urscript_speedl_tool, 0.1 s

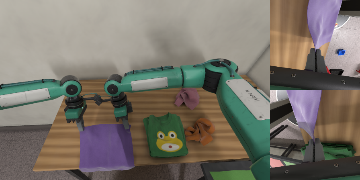R -38 540 294, 20 92 -34, -4 35 93, 2. L -243 542 284, 2 94 -35, 5 -35 -94, 2. Base. Head -3 46. Camera 1432, 0 72 70, 100 0 0

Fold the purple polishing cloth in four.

speedl(in_tool([-0.001, 0.109, -0.017, -0.15, 0.02, 0.02]), a=5) # right
rq_move(252) # right
speedl(in_tool([-0.005, -0.109, -0.017, 0.20, 0.00, 0.00]), a=5) # left
rq_move(255) # left
set_base([0.000, 0.000, 0.00])
set_head([0.00, 0.00])
